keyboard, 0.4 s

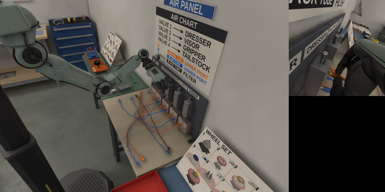R 137 661 959, 33 94 -3, 42 -17 -89, 0, tips 20 43 128, 24 67 131, 8 54 76, -13 52 68. Base. Camera 889, 0 60 80, 100 -1 0

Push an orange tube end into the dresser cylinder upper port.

> d7 r1 w3 thumb 2 4 -2 index 2 -5 -3
